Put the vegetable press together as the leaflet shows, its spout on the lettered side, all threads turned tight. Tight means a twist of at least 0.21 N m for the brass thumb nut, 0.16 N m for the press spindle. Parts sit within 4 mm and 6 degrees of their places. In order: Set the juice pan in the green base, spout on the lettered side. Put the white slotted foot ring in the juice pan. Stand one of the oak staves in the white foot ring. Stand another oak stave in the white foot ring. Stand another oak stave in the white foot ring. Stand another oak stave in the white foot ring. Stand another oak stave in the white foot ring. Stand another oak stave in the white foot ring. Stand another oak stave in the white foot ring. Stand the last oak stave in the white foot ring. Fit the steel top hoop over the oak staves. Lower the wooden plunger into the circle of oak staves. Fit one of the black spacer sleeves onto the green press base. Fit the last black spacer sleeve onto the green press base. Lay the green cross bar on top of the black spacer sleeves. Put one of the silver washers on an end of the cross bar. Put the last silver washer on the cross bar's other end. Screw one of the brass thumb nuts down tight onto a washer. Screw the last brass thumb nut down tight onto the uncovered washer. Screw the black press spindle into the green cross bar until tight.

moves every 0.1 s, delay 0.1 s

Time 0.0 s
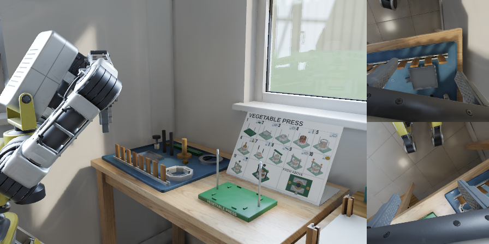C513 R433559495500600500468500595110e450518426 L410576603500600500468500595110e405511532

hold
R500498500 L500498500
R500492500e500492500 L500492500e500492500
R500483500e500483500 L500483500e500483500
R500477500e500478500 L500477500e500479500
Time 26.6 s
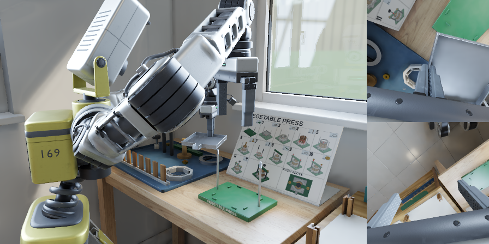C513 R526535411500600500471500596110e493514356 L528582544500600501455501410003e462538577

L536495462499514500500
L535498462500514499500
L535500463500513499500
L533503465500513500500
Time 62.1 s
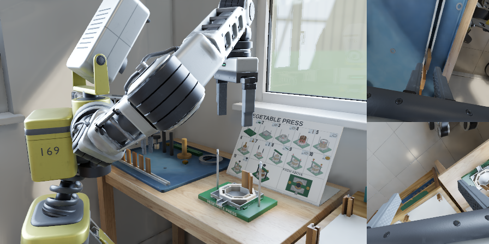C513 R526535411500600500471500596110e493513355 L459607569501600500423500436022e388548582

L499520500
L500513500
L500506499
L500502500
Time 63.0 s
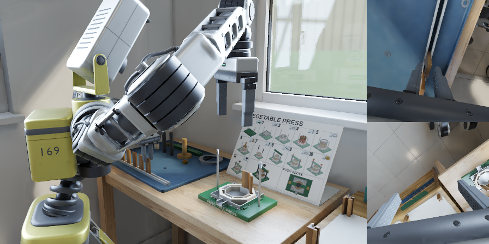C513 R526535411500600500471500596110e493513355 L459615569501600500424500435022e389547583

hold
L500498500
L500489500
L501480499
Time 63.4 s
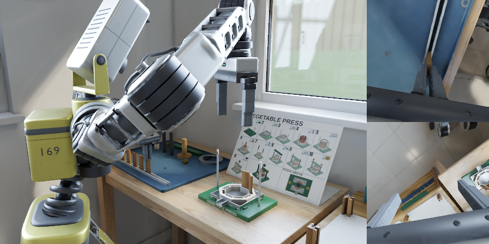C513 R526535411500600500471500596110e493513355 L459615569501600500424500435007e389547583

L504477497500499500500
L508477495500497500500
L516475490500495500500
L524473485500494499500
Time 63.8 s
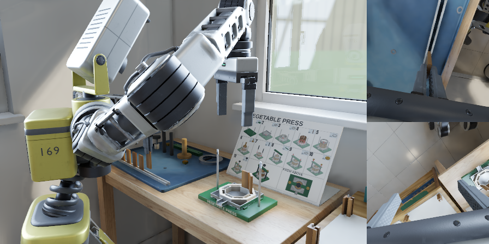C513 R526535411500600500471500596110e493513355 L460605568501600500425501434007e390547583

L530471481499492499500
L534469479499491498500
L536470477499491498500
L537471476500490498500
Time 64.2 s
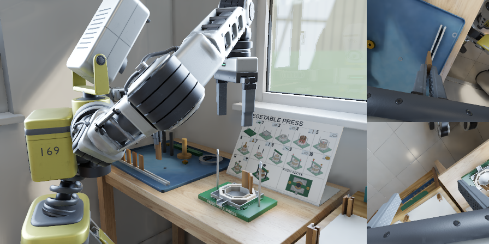C513 R526535411500600500471500596110e493513355 L473592560503600500433502425007e406545589

L537472476500490498500
L538473476499490498500e547481496
L539475476499490498500
L539476475499490498500
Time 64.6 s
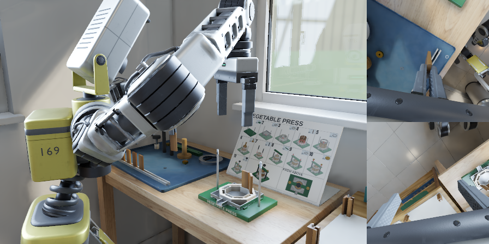C513 R526536411500600500471500596110e493513355 L490579550505600500446502416007e428538589

L540478475499489498500
L541479474499489497500
L541482473499489497500
L542485473499489498500
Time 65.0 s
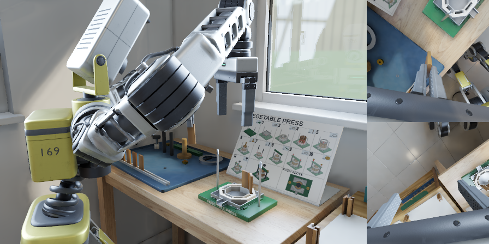C513 R526535411500600500471500596110e493513355 L508569539508600499460503408007e449530583

L544490473499489498500
L544496473498489497500
L542506474498489497500
L539515476499489497500e528500473
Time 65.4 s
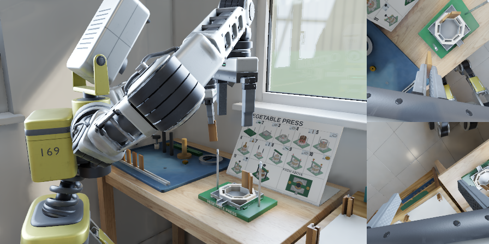C513 R526535411500600500471500596110e493513355 L528564527511599499477501403007e466526571

L533528479499491498500
L526538484499493498500
L516546491499496498500
L509550496500498499500
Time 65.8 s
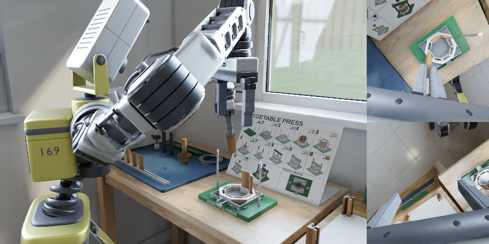C513 R526536411500600500471500596110e493513355 L543575517513599499491500400007e478529561

L503548499
L501542500
L500532501
L499523501
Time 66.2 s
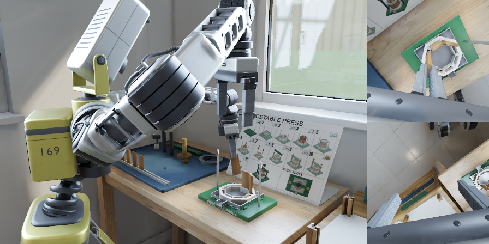C513 R526535411500600500471500596110e493513355 L545596516514599499493500400007e480539560

L499512500
L500504500
hold
hold
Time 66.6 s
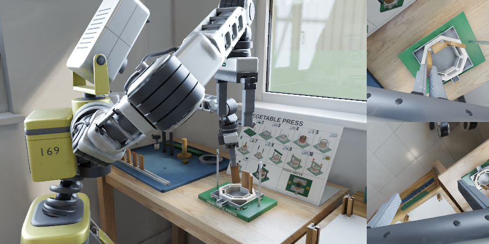C513 R526535411500600500471500596110e493513355 L545602516514599499493500400007e480542561

L499505500499500500500
L499509499
L499508500
L500505500
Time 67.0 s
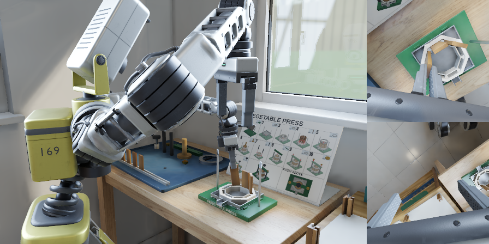C513 R526535411500600500471500596110e493513355 L545605516514599499493500400007e480543561

L499504500
L498503500
L500502500500500502500
L503503500501500505500
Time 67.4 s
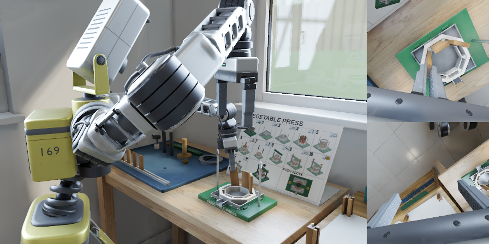C513 R526535411500600500471500596110e493513355 L544606516514599499493500400007e480544561

L505504500501500507500
L505505499501500508500
L503505499500500506500
L502504499500500504500
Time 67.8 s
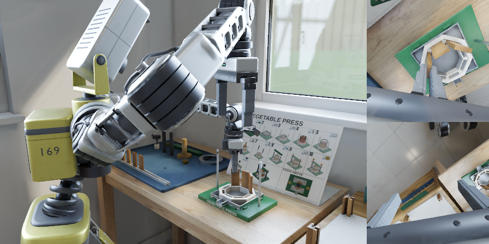C513 R526535411500600500471500596110e493513355 L546608516503600499493500400007e484545556

L501502500
hold
hold
L500502500500500500515
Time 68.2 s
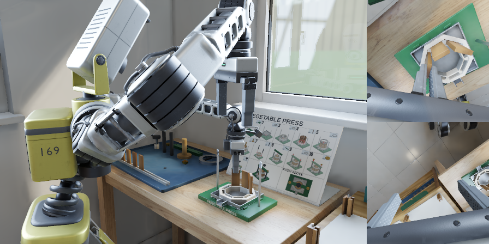C513 R526535411500600500471500596110e493513355 L546609516501600499493500400007e485545554

hold
hold
hold
L500492501
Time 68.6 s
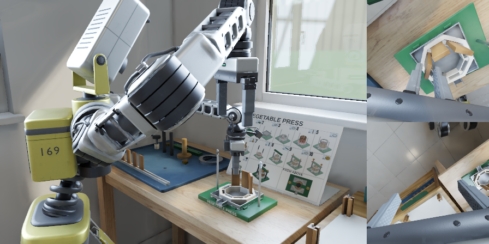C513 R526535411500600500471500596110e493513355 L546609516500600500493500400022e485546554

L500480501
L498469502
L495461504500501500500
L488459510500503500500
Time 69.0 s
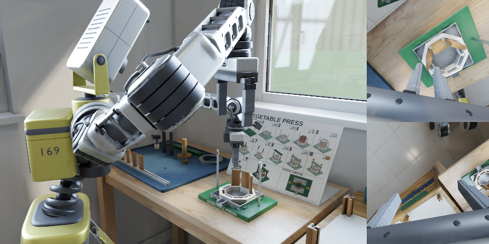C513 R526535411500600500471500596110e493513355 L546599517501600499493500400022e484542555

L478463517500506501500
L470471524500508501500e475483529
L465479528500509500500
L461486530500510500500
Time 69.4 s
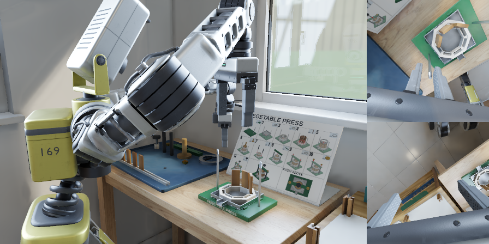C513 R526536411500600500471500596110e493513355 L535584525501600500483500401022e477534564

L459492531500510501500
L459496531500510501500
L458499531500510501500
L458502530500510501500
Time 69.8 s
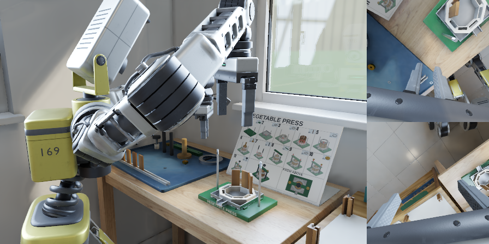C513 R526535411500600500471500596110e493513355 L517581538501600500468500405022e460533578

L458505530500511501500
L458507530500511500500
L458508529500510500500
L458509528500510501500
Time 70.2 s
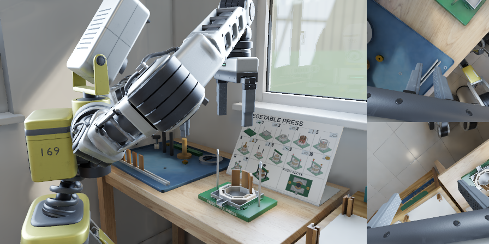C513 R526535411500600500471500596110e493513355 L498583551501600499453500412022e439537587

L458510528500510501500
L457512528500510501500
L457513527501510501500
L458514526501510500500
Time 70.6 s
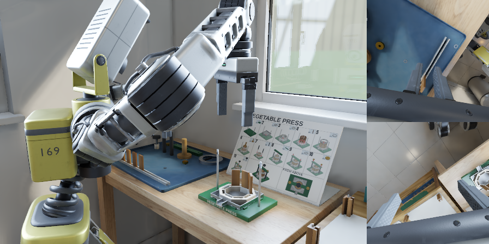C513 R526535411500600500471500596110e493513355 L479588563501600499440500420022e415543590

L459516525500510500500
L460518525500509501500e450512483
L461520524500509501500e456511481
L466520519500508500500e462509480
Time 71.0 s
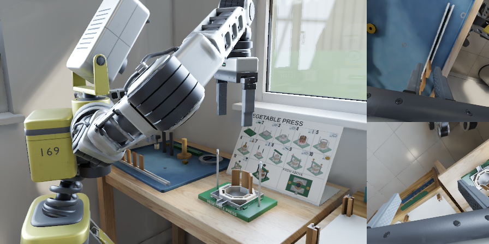C513 R526535411500600500471500596110e493513355 L460595574501600500429500429022e391548584

L473520515500506500500e472505483
L483520510500504500500e481503488
L492520505e491501494
L498514502
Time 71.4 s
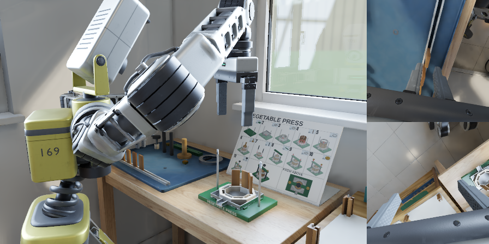C513 R526535411500600500471500596110e493513355 L450604579501600499423500436022e378551576

L500506501
hold
L500500499
hold
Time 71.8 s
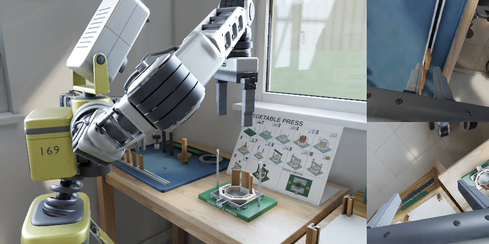C513 R526536411500600500471500596110e493513355 L449607580500600499424500435022e377550576

L500506500
L501515500
L501519499
L500516499
